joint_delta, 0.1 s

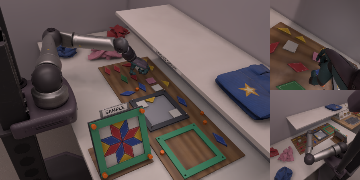R joints -75 91 -90 108 105 56 -24, 559 136 51, 0 -1 -100, 97 -23 0, 24, tips 16 20 106, 16 73 108, 6 44 74, -10 40 66, -22 40 59. Torso joints 647. Base. Camera -6 -810 851, 38 67 -64, 89 -45 7

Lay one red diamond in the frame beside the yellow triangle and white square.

R500486501490555528374500t500500500i500500500m500500500r500501499l500500500 T495 B500500500
